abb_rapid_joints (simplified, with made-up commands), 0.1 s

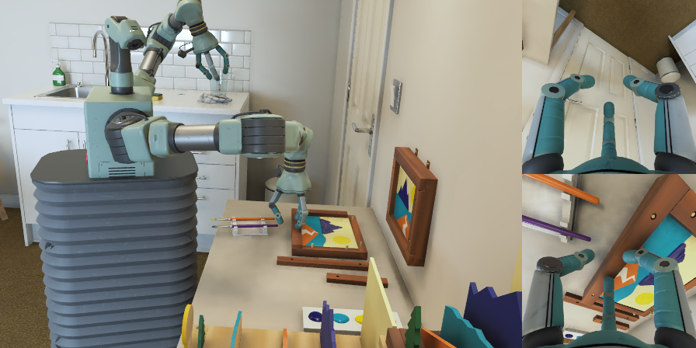R joints 104 43 -111 109 122 -90 107, 475 -216 48, 1 -1 -100, 96 -28 1, 48, tips 0 -32 147, 26 16 145, -29 16 145. L joints 152 56 -95 121 -109 135 156, 331 281 392, 40 8 -91, -70 67 -25, 47, tips 0 32 147, 27 -16 146, -27 -16 146. Torso joints 266. Base. Camera 79 -1412 593, 23 92 -31, 97 -23 4
T_ROB_R: MoveAbsJ [104.0,42.7,-111.2,108.8,121.9,-90.2,106.6], v10, fine, tool0;
T_ROB_R: g_MoveTo 47.6;
T_ROB_R: Set_thumb [0.0,-32.0,146.6];
T_ROB_R: Set_index [26.0,16.1,145.3];
T_ROB_R: Set_middle [-28.6,16.2,145.4];
T_ROB_L: MoveAbsJ [152.1,55.5,-94.6,121.2,-108.9,134.6,155.6], v10, fine, tool0;
T_ROB_L: g_MoveTo 47.3;
T_ROB_L: Set_thumb [0.0,31.7,146.6];
T_ROB_L: Set_index [27.3,-15.9,146.5];
T_ROB_L: Set_middle [-27.3,-15.9,146.5];
Set_torso [265.6];
Set_base [0.0,0.0,0.0];

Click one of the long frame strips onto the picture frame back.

T_ROB_R: MoveAbsJ [101.6,42.4,-111.5,108.0,120.5,-89.0,105.8], v100, fine, tool0;
T_ROB_R: g_MoveTo 48.2;
T_ROB_R: Set_thumb [0.0,-32.8,146.5];
T_ROB_R: Set_index [27.4,15.9,146.5];
T_ROB_R: Set_middle [-27.7,15.6,147.0];
T_ROB_L: MoveAbsJ [151.8,55.3,-94.8,120.8,-109.1,134.4,155.5], v20, fine, tool0;
T_ROB_L: g_MoveTo 47.2;
T_ROB_L: Set_index [27.2,-16.2,147.0];
T_ROB_L: Set_middle [-27.3,-16.2,147.0];
Set_base [-0.1,0.1,0.0];
